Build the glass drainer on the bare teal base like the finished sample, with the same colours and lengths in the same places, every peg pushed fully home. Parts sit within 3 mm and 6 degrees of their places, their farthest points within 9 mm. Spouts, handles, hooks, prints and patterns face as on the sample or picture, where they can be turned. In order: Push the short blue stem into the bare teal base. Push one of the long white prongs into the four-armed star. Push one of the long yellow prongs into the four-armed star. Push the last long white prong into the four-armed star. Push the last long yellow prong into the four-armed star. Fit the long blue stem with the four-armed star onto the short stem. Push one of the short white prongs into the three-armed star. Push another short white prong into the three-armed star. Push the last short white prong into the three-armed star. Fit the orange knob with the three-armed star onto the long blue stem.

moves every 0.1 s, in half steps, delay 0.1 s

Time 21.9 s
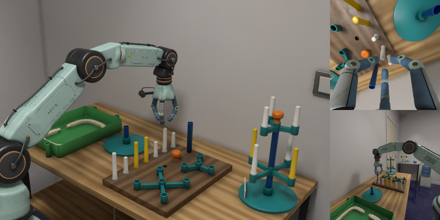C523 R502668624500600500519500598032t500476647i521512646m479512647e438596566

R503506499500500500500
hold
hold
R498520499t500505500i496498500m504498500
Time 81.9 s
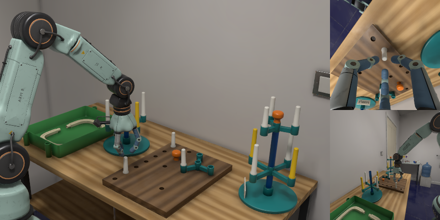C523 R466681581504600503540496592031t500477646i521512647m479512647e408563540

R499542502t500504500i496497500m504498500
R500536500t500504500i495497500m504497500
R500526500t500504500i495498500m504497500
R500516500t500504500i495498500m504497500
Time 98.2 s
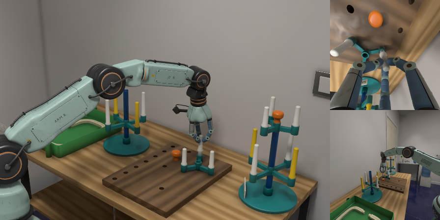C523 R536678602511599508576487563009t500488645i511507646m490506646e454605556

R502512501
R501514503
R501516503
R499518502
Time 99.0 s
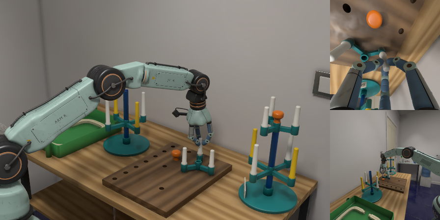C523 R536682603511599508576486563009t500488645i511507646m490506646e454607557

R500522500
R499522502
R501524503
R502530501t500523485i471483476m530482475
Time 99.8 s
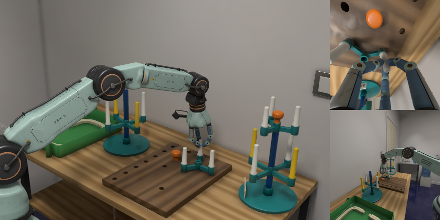C523 R536683603512599508576486563009t500489645i511507645m490506646e454606556

hold
hold
hold
hold
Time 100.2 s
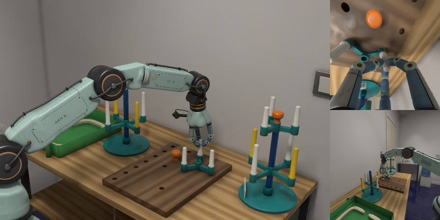C523 R537683603511599508576486563009t500489645i511507645m490506646e454607557

R500504500501500503500t500513493i482490489m518489488
R500502500t500501499i498499499m502499499
R502502501t500498500i501501500m499501500
R502498501t500496500i503502500m497502500
R500484500t500491500i508504500m491505500
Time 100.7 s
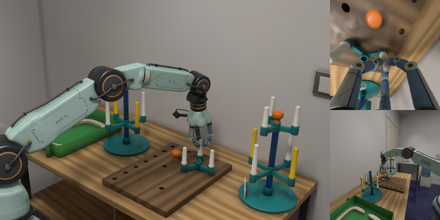C523 R537683603510599508576487563013t500486645i513508646m488507646e455608557

R498466499t500478501i519510500m480511500
R490454501501496498500t500482501i515508500m483509500
R477454504500492496500i510506501m489506500
R452464508500488496500
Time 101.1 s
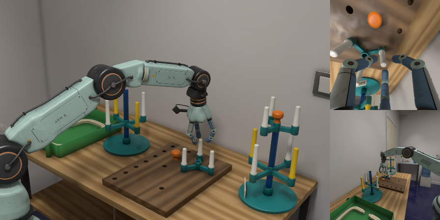C523 R535676603511599509575486565049t500467646i528516646m472516646e452602556

R431482510500486496500
R423506512501484494500
R425530511501484494500
R442552509502486496500
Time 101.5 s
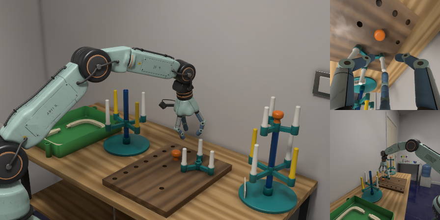C523 R521674606515598511567482572053t500465646i530517647m470517646e439587555

R462562507502488496500
R480554503501490498500
R493538501
R500520500
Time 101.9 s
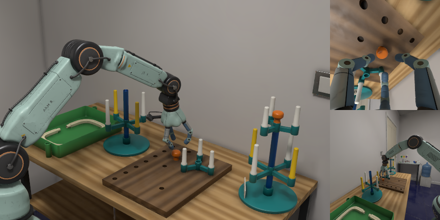C523 R514685607516598513560480577053t500465646i530518647m470517646e438587556

R500506500500500500500
hold
hold
R498514499t500504500i495497499m504498500
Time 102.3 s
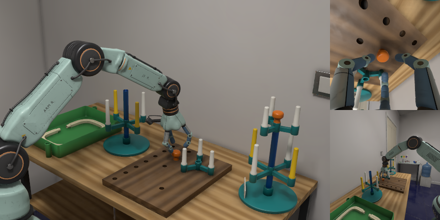C523 R514687607516598513560480577053t500465646i530518647m470517646e438587556

R498528499499500497500
R497530501t500504500i495497500
R497524501t500504500i496498500m504498500
R500518500t500504500i497498500m504498500
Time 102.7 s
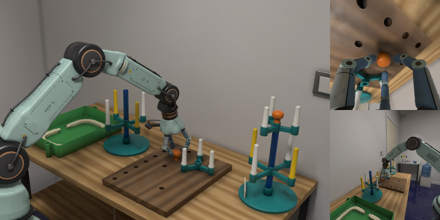C523 R513692607517598512560480578043t500470646i525515646m474515646e438589558

R500512500t500504500i496497500m504498500
Rt500504500i496498500m504498500
R500502500t500504500i496498500m504498500
Rt500504500i496498500m504498500
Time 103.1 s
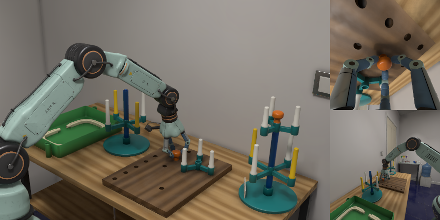C523 R513694607517598512560480578033t500475646i520512646m479513646e439589558

Rt500504500i496498500m504498500
R500496500t500499500i500499500m500499500
R500482500t500509496i488493494m512492494
R501464498500498500500t500519490i476486485m524486485
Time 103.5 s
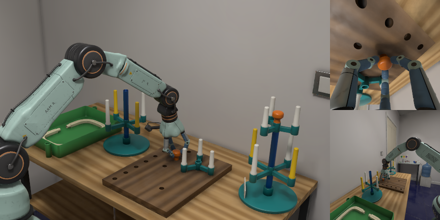C523 R513693607517598512560480578030t500476646i519511646m480512647e438589558

R505440496500496500500t500527486i469483478m531482478
R510422490499494502500t500525487m530483479
R528420474499492502500
R546432459498488504500t500518491i476487485m523486486
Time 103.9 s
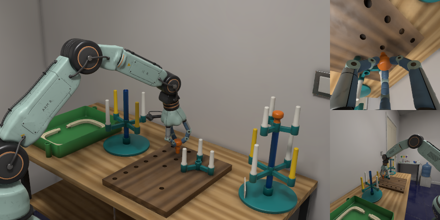C523 R516678604516598513556480580026t500478645i517510645m482511645e437584554

R559454446496486503500t500516492i479489487m521487488
R568480439496486503500
R562508445496488503500
R549528456497490501500
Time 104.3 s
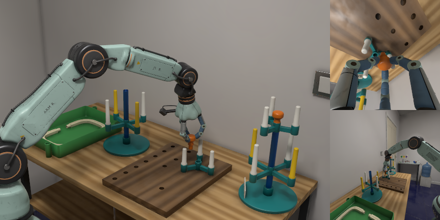C523 R529672592512599512548483586027t500478645i517510646m481511645e445588549

R530536475
R512532491500496500500
R503520499
hold
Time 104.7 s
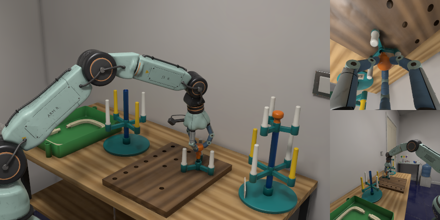C523 R533679589511599512545484588027t500478645i517510645m481511645e449592548

hold
hold
R501502498
R502506496
R502510496501500503500
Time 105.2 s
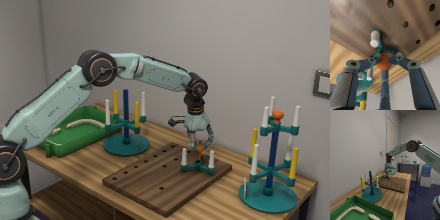C523 R533679588512599512545484588027t500478645i517510645m481511645e449592548

R502512496
R501512498501500503500
R500512500
R500512500
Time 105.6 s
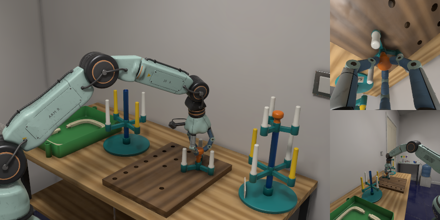C523 R533682588510599513546484588027t500478645i517510645m481511645e450594548

R500512500
R498514499t500519491i476488486m523485486
R500516500t500521489i473486483m526484483
R500518500t500524488i471485480m529482481
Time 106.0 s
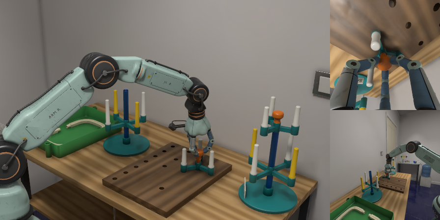C523 R533683588510599513546484588026t500478645i517510645m481511645e451594548

R500520500t500524487m529482480
R500522500i471484480
R500522500
R500522500
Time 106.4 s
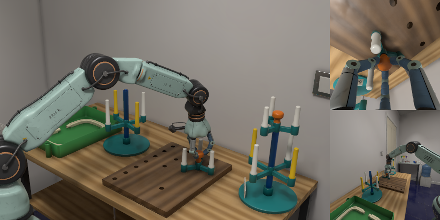C523 R533686588510599513546484588026t500479645i517510645m481511645e451595549

R500522500
R500522500
R498524499
R500530500
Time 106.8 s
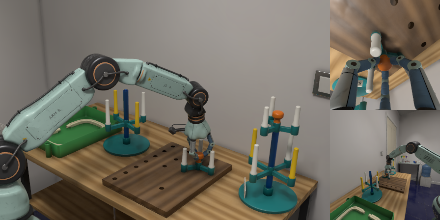C523 R533687588511599513545483588026t500479645i517511645m481512645e451595549

R500534500
R504502502500500500500
R502502501499500502500
hold
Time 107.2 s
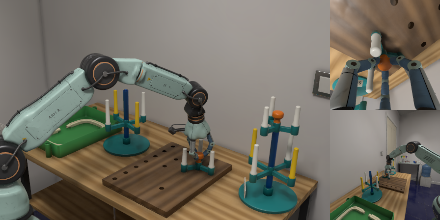C523 R534686588511599513545483588026t500479645i517510645m481512645e451595549

hold
hold
hold
R498486499
R498464499
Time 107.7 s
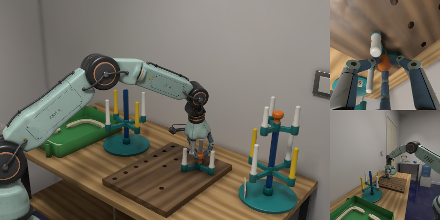C523 R533686588510599513545484588026t500479645i517510645m481511645e451595549

R499434502t500521490i474485483m527484483
R496412503499498502500t500516493i480488488m522487488
R493400505499496502500t500517492i478487487m523487487
R487398511500496500500t500520489i475486484m526485484
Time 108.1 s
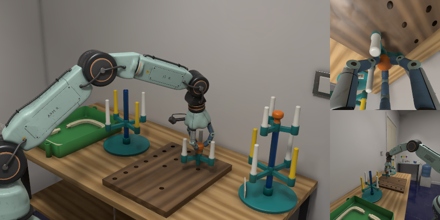C523 R533671588510599513545484588026t500478645i517510645m481511645e448590547

R479400518500494500500t500523488i472485482m528484482
R473400524500494500500t500524487i471484480m530483480
R466406529500494500500
R457414536500494500500
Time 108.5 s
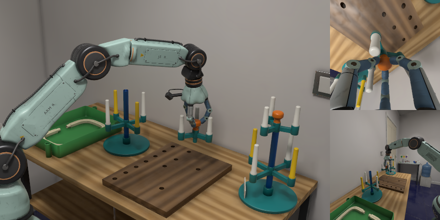C523 R528649592509599513541484590026t500479645i517510645m482511645e443585547

R449416543500494500500
R445426545500494500500
R440430551500494500500
R436438554502494501500
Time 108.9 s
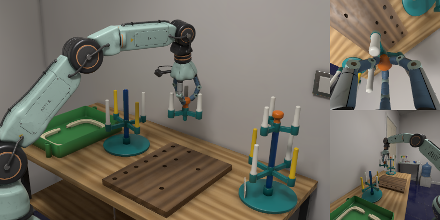C523 R517632602509599513537484592026t500479645i517510645m482512645e436581550

R432446556502492501500
R429452559500492500500
R425458561500494500500i470485480m529482481
R424466563500494500500
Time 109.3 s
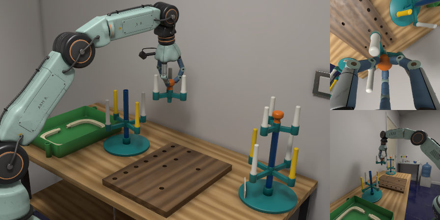C523 R502620614509599514532484593026t500479645i517510645m482512645e429579554

R423472565502492501500
R420478566502492501500
R420484566500492500500
R420490566499492502500
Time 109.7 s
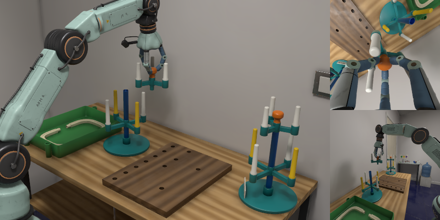C523 R485615629508599515527483595026t500479645i517510645m481511645e423579559

R420498566501494503500
R420506566502494501500
R431514555500494500500
R446522543500494500500
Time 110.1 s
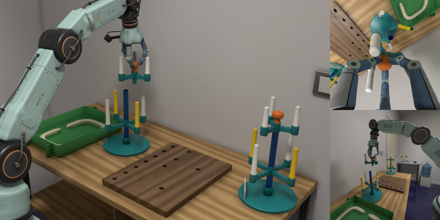C523 R468615643507599515522484596026t500479645i517510645m481511645e417581565

R469528526
R487528511502498501500
R497518501
hold
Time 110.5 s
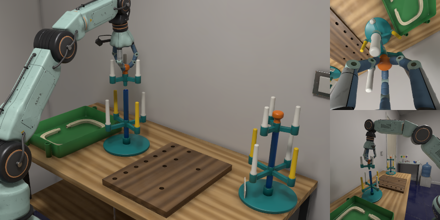C523 R462621648507599515520484597026t500479645i517510645m481511645e414579565

hold
hold
hold
R501504498
R502508496498500499500
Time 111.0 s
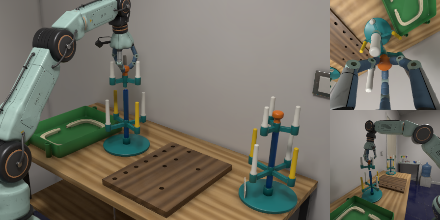C523 R462621648507599516520483597026t500479645i517510645m481511645e414579565

R502510496
R501510498499500497500
R501510498
R501512498
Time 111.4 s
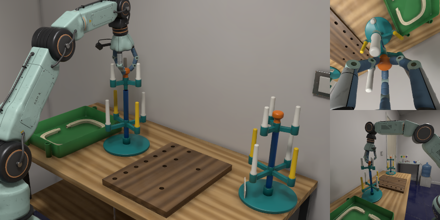C523 R462624647508599515520484597026t500479645i517510645m481511645e414578564

R501510498
R501510498
R499512497
R500516500
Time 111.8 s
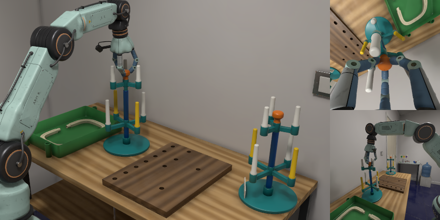C523 R462626647508599515520484597026t500479645i517510645m481511645e413577563

R500518500
R500520500
R501520498
R502522501
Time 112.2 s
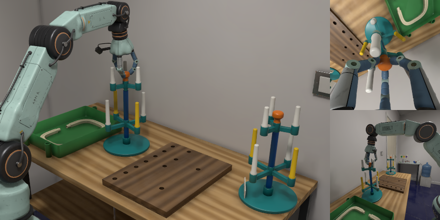C523 R462627646509598515520483597026t500479645i517510645m481511645e413577562

R502524501
R501524503
R501522503
R502522501
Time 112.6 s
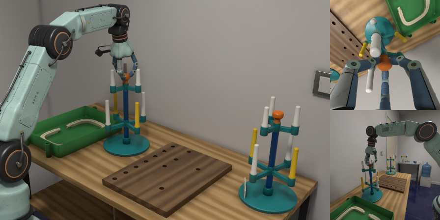C523 R462629646509598515520483597026t500479645i517511645m481512645e413576562

R502526501
R501530503i471482480m530482480
R503532504
R503502504497500501500
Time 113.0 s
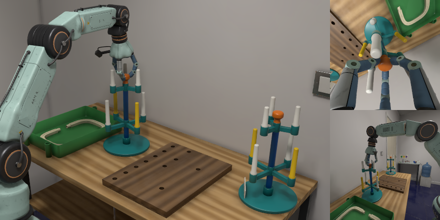C523 R462630646509598516520482596026t500480644i517511645m481512645e412576562

hold
hold
hold
hold
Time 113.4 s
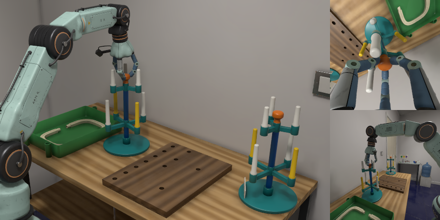C523 R462629646509598515520483597026t500479645i517510645m481512645e413577562

hold
R502500501
hold
hold
hold
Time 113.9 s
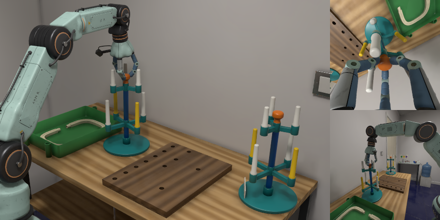C523 R462629646508599515520484597028t500478645i518511645m480512646e413577563

Rt500517492i479488487m522487487
Rt500505498i493496497m507496497
Rt500499500i501501500m499501500
R500502500t500497500i503502500m497502500
Rt500495500i505503500m496502500
Rt500490500i510505500m492504500
Rt500491501i509505501m493503501
Ri506503501
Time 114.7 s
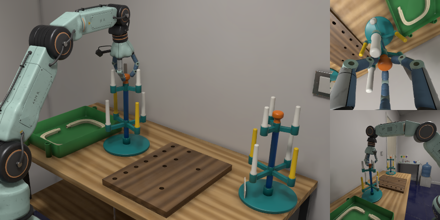C523 R462629646509599515520484597042t500471645i524514646m475515646e413577562

R500496500t500498501
R500482500
R498462495504500497500
R497440480510500494500
